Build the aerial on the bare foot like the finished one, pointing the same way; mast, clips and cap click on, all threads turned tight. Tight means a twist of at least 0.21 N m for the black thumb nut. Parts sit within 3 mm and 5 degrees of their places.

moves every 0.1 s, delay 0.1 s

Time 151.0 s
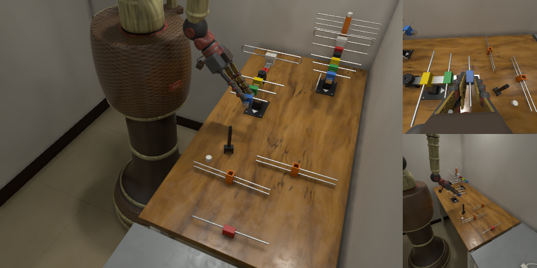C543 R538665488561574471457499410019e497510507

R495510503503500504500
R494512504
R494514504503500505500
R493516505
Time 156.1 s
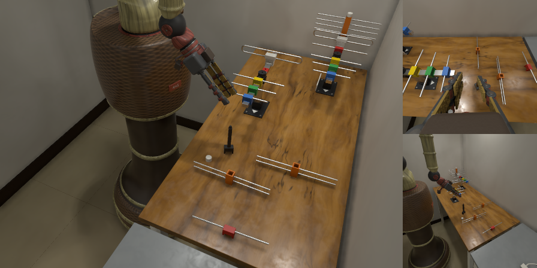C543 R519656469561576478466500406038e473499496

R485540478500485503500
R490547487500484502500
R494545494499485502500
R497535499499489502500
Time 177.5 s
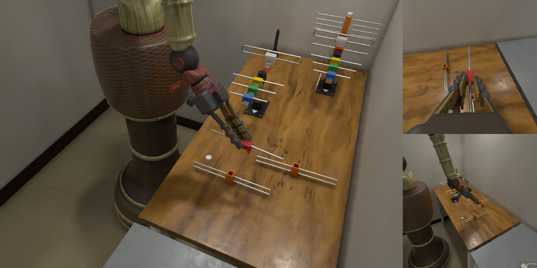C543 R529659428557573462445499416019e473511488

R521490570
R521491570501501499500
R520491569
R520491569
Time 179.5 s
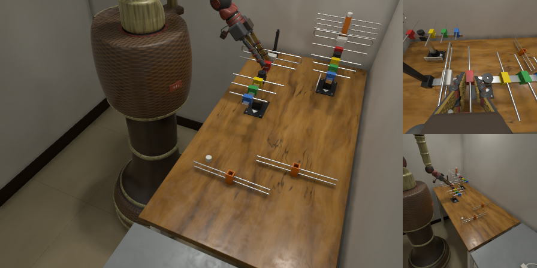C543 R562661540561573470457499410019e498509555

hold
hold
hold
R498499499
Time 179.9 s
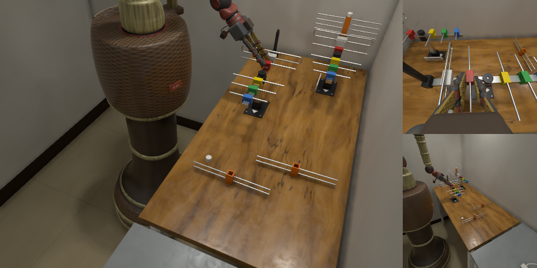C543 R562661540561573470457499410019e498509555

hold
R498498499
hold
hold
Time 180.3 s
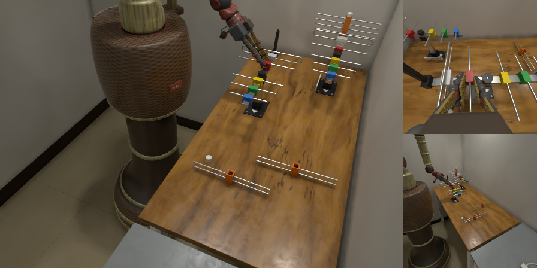C543 R561661539561573470457499410019e498509555

hold
R498499500
R498501501501500499500
R498503501
R498504501
R498504500
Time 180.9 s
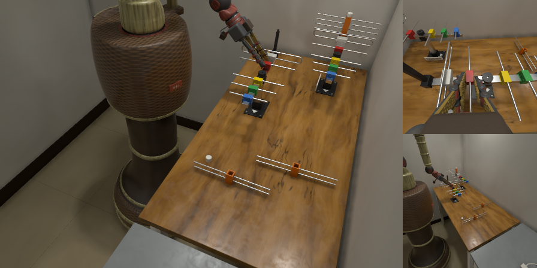C543 R561662539562573471457500410019e498509555

R498504500
R498504500
R498504500
R498504500500500501500
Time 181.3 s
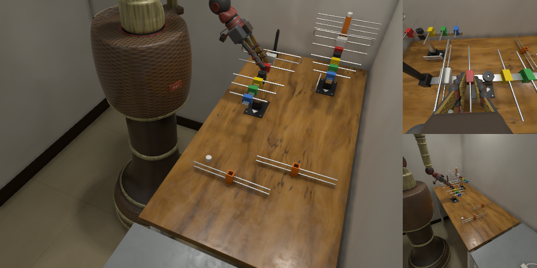C543 R561664540562573471457500410019e500511556

R497504499
R496505499501500502500
R495508499
R494510498501500504500
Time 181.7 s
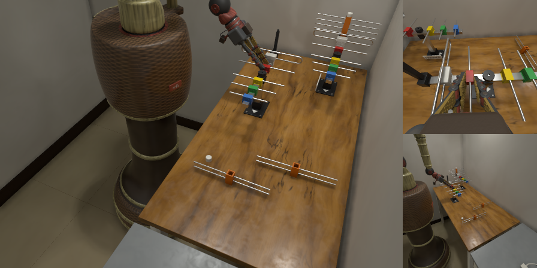C543 R561665540562573471457500410019e500512556

R493512498
R492514498501500505500
R491516497501500505500
R490518497502500506500
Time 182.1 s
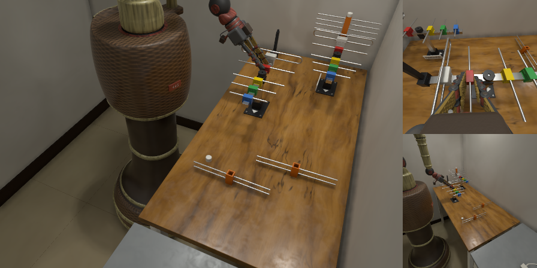C543 R561666540562573471457500410019e501513556

R500499500500500500500
hold
hold
R499499500
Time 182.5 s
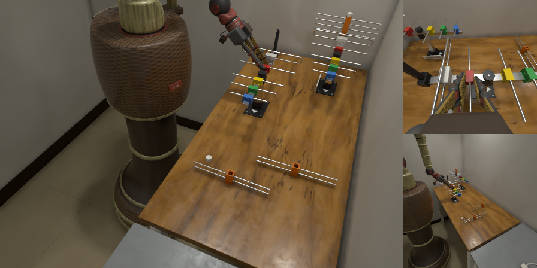C543 R561666540562573471457500410019e500512556

hold
hold
R499497500
R499496500
R499495500
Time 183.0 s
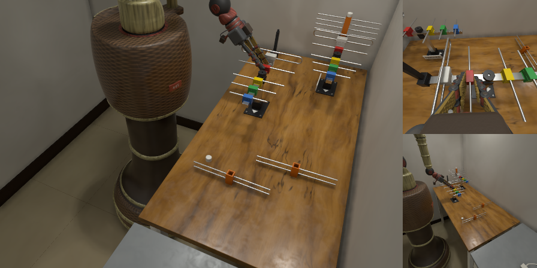C543 R561666540562573471457500410019e500513556

hold
hold
R498498500
hold
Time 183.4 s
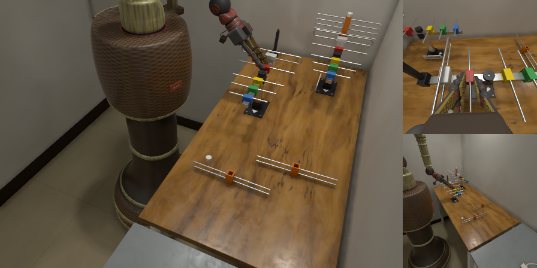C543 R561666539562573471457500410019e500512556

hold
hold
R499498500
hold
hold
hold
R499498500500500500513
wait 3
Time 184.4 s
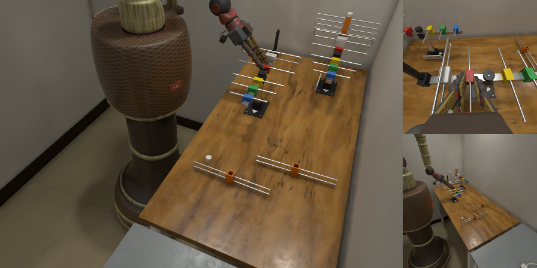C543 R561666540562573471457500410019e500512556

hold
R498499500
hold
hold
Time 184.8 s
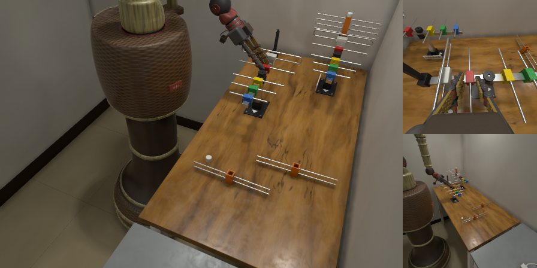C543 R562665539562573471457500410032e500512556

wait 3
R498497500
R494490502
R488482505
R481475506
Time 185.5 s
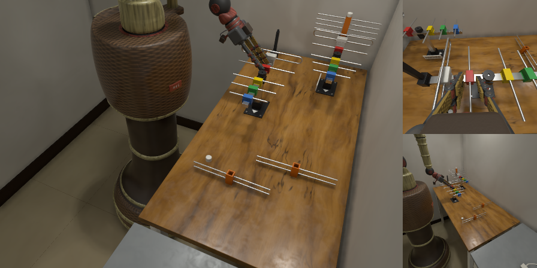C543 R561665540562573471457500410032e500511556

R478473502
R484478490500502500500
R493486475500504500518
R503494457500506501500
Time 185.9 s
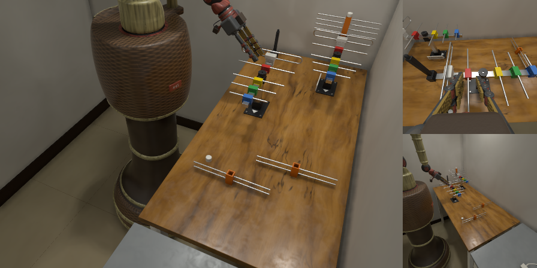C543 R554655540562573471457500410032e490503555

R508497443500507501500
R510498432501508501500
R510498428501507501500
R509498426501505502500
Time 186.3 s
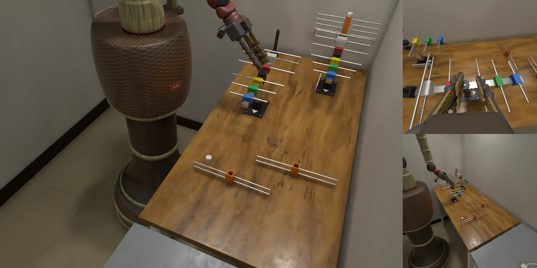C543 R557654519558574466449501414034e491502543

R509498426500504502500
R510498426500502502500
R511498427500501502500
R511498426501500502500
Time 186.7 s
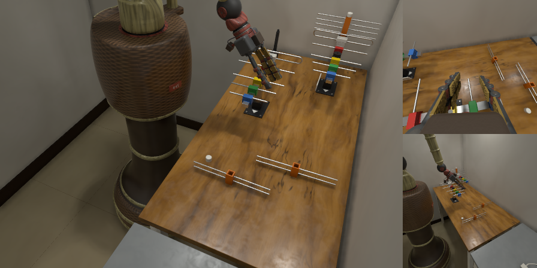C543 R562654490554576465445500416050e491503527

R510499427501499502500
R510503429500498501500
R509509435500498501500
R507519445500497502500
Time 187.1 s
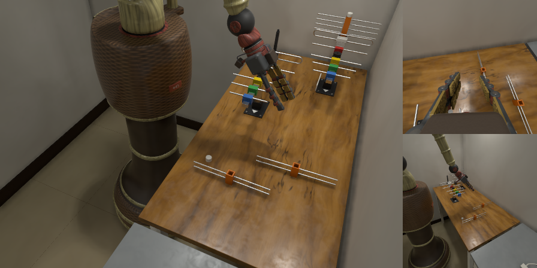C543 R567655461553578467447500415050e491507511

R506527455500497501500
R504540468500496501500
R503548477500495501500
R501553487500494501500
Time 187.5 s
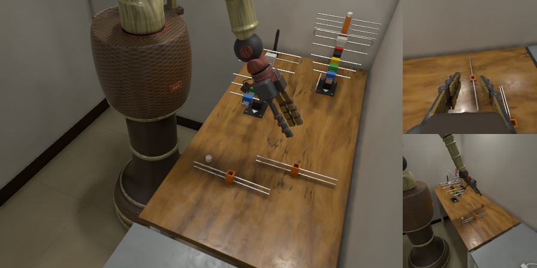C543 R570666441552580470451500413050e498517495

R500552495500494501500
R499542501500495500500
R499528502500496500500
R499512502
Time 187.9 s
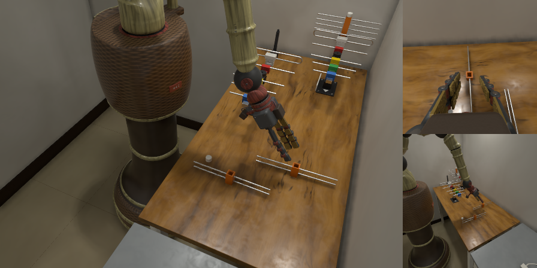C543 R571686437553581475458500409050e505533484

R498503502
hold
R499499501
hold
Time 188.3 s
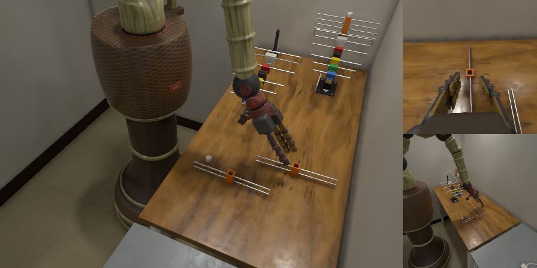C543 R571690438553581476459500409050e506536483

R501503499
R504509498
R509516496
R513522494
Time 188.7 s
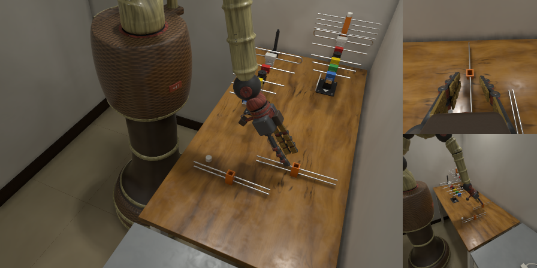C543 R572691437553581476459500409050e507538482

R514522493499500499491
R511519494
R507511496
R502504498500500500500
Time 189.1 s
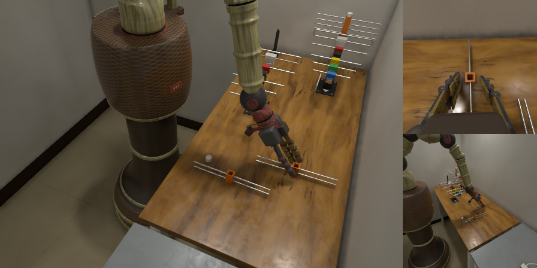C543 R577700435554581476459499409050e511548480

hold
hold
R499498501500500500475
hold
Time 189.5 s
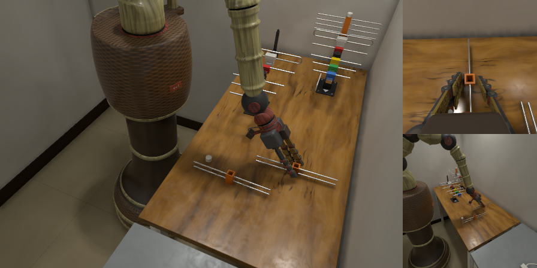C543 R578702434554581476459499409041e512549480

hold
hold
hold
hold
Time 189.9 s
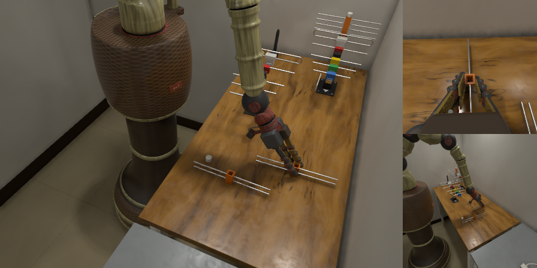C543 R578702434553581476459499409023e512549480

hold
R498498500500500500490
hold
hold
hold
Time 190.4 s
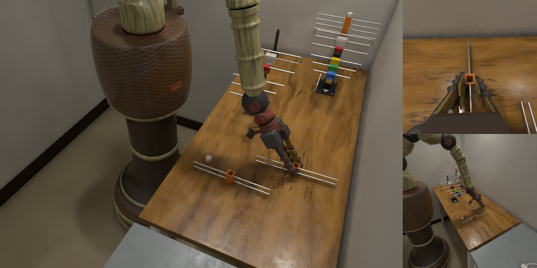C543 R578702434553581476459499409023e512549480

hold
hold
R499490501
R499479501
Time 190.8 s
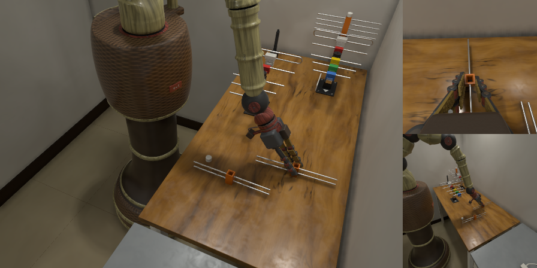C543 R578702434553581476459499409023e512549480

R500460500500502499500
R499447500501504499500
R499434500501506499500
R499428500501507499500
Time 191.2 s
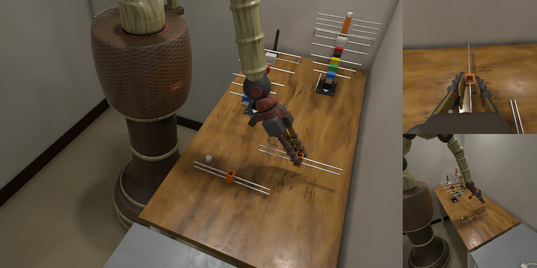C543 R578686434553580474456500410023e509538483

R500424500501508498500
R500424501501508497500
R500426503501508497500
R501428506501507498500
